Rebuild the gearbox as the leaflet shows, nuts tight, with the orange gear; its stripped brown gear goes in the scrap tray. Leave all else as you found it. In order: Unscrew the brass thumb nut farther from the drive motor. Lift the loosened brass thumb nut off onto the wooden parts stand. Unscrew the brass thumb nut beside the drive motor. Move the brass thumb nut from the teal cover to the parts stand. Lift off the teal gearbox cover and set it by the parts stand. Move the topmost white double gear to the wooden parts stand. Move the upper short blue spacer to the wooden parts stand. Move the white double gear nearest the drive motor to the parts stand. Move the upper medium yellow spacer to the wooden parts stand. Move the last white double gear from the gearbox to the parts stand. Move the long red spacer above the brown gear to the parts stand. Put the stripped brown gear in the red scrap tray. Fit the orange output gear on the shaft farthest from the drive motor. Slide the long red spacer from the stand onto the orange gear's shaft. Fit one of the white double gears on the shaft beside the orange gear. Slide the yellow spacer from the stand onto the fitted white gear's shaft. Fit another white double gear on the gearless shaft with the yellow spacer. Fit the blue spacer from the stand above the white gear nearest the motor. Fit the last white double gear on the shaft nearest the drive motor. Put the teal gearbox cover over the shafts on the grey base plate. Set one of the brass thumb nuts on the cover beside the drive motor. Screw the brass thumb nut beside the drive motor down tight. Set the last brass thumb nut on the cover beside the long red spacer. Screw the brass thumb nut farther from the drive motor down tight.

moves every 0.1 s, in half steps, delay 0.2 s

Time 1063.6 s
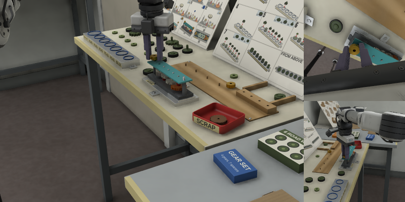C526 R495611551500600500589500455023e412544586

R500500500499612498500
R500500500499612498500
R502500500500612500500e503528505
R500500500500612500500
R500500500498610500500
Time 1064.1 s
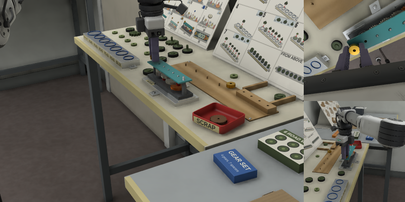C526 R495611551500600500508500400023e412549587

R500500500500610498500
R500500500500612498500
R500500500500612500500
R500500500500612500500
R500500500500612500500
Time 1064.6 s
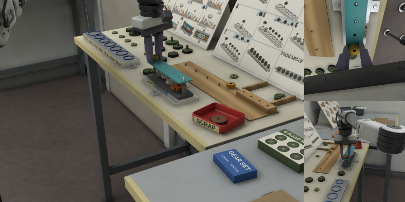C526 R495611551500600500419500441023e412554588

R500500500500612500500
R500500500500612500500
R500500500500612500500
R500500500500610500500
R500498500500610500500
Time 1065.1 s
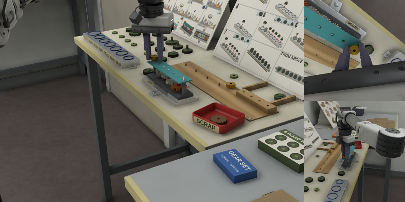C526 R495611551500600500408500538023e413558588

R500498500500612498500
R500500500499612498500e498520501
R502500500500612500500
R502500500500604500500
R500500500500566500500
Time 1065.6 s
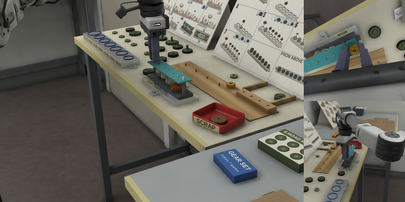C526 R495612551500600500484500599023e413561588

hold
hold
R500498500500500500500
R500498500500500500511
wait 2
R500500500500498500500
R500500500500490500500
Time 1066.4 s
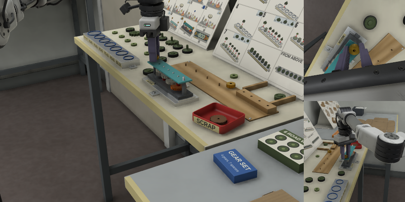C526 R495611551500600500523500597023e413562588

R500500500500454500500
R500500500500414500500
R500500500500394500500
R500500502500390500500
R500500502498388500500e498496500
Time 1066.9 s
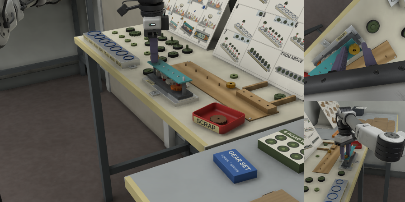C526 R495611551500600500491500600034e413561588

R500500500498388500500
R500500498500390500500
R500500500500390502500
R500500500500390500500
R500500500500388500500
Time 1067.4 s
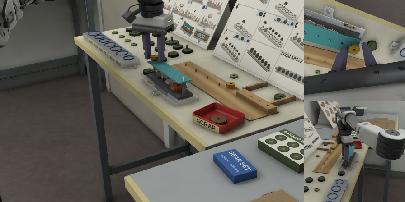C526 R495611551500600500411500545034e413559588

R500500500500388500500e498492500
R500500500500390500500
R500500500500390500500
R500500500500390500500
R500500500498390500500
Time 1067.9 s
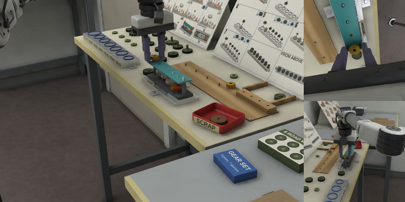C526 R495611551500600500415500448034e412556588

R500500500498388500500
R500500500500388500500
R500500500500390502500
R500500498500390502500e500486498
R500500500500390500500
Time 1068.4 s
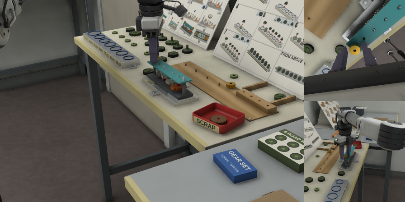C526 R495611551500600500500500400034e412551587

R500500500500390500500
R500500500500388500500
R500500500500388500500
R500500500500390500500
R500500500500390502500
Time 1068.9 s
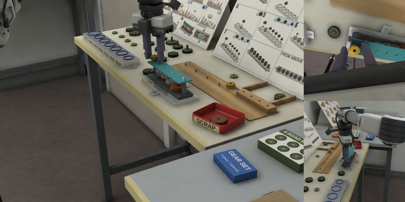C526 R495611551500600500585500447034e412545586

R500500500500390502500e501478494
R500500500500388500500
R500500500500396500480
R500498500500434500500
R500500500500474500500
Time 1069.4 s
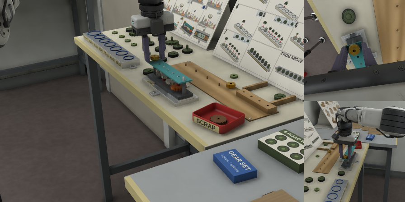C526 R495612551500600500590500544034e412539584

R500500500500494500500
R500502500500506500500
R500502500500544500500
R500502500500586500500
R500500500500608500500
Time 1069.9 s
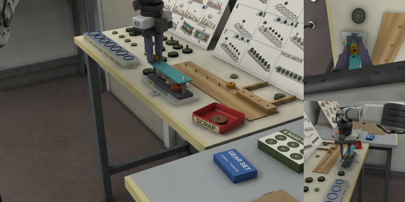C526 R495611551500600500573500568024e412536583

R500500500500612500500e500534510
R500500500500612500500
R500500500500612500500
R500500500500612500500
R500500500500612500500
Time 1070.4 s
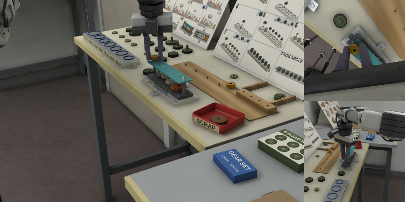C526 R495611551500600500599500484023e412543586

R500500500500612498500
R500500500500610498500
R500500500500610500500
R500500500500612500500
R500500500500612498500
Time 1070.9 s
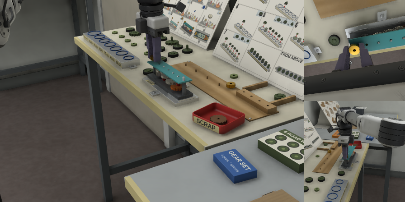C526 R495611551500600500538500407023e412549587

R500500500500612498500
R500500500500612500500e499522504
R502500500500612500500
R502500500500612500500
R500500500500610498500
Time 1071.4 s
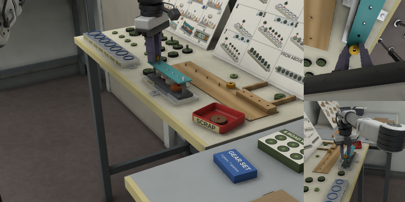C526 R495611551500600500441500420023e412554588

R500500500499610498500
R500500500499612498500
R502500500500612498500
R502500500500612498500
R502500500500612498500
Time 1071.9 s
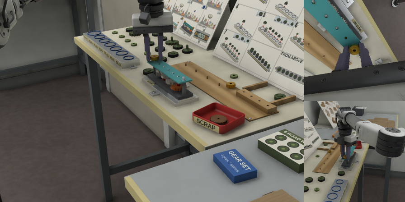C526 R495612551500600500400500508023e413558588

R502500500500612498500
R500500500500610498500
R500500500500610498500e498516501
R500500500500612500500
R502500500500604500500
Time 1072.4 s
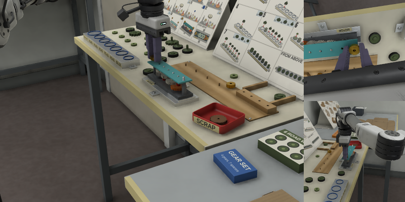C526 R495612551500600501464499593023e413561588

R500500500500566500500
R500500500500526500500
hold
hold
R500500500500498500511
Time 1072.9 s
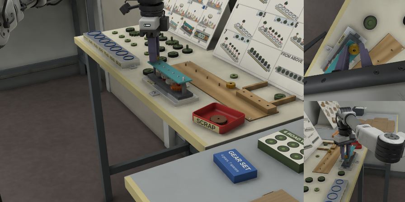C526 R495612551500600500524500597023e413563588

hold
R500500500500498500500
R500500500500490500500
R500500500500454500500
R500500500500414500500
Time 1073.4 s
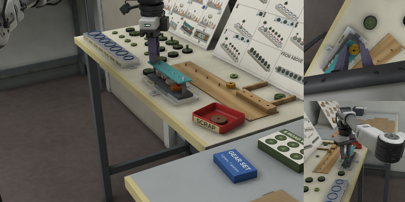C526 R495612551500600500522500598033e413563588

R500500500500394500500
R500500500500390500500e500498500
R500500500500388500500
R500500500498388500500
R500500500498390500500
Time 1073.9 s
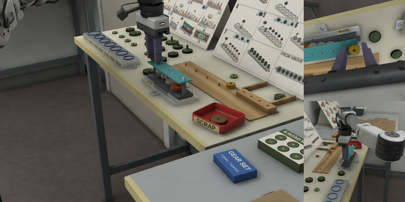C526 R495612551500600500444500583034e413561588

R500500500500390502500
R500500500500390502500
R500500500500388500500
R500500500500388500500
R500500500500390500500
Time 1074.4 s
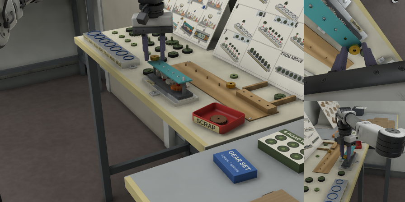C526 R495612551500600500401500485034e413557588

R500500500500390500500
R500500500500390500500e498492500
R500500500500390500500
R500500500500388500500
R500500500500388500500
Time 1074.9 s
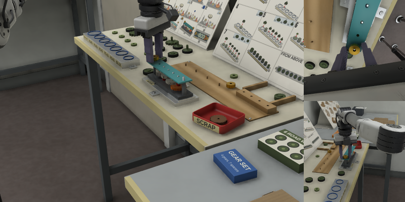C526 R495612551500600500451500413034e412554588

R500500500498390500500
R500500500498390500500
R500500500500390500500
R500500500500390502500
R500500500500388502500e501482496
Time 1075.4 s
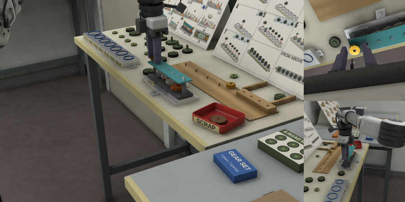C526 R495612551500600500548500412034e412549587

R500500500500388500500
R500500500500390500500
R500500500500390500500
R500500500500388502500
R500500500500388502500e504478493
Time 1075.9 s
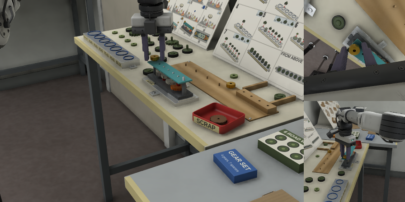C526 R495612551500600500600500495034e412544586

R500500500500396500480
R500500500500434500500
R500500500500474500500
R500500500
R500500500500506500500
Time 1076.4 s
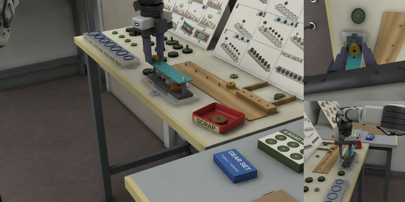C526 R495612551500600500573500568033e412538584

R500500500500544500500
R500500500500586500500
R500500500500608500500
R500500500500612500500
R500500500500612500500
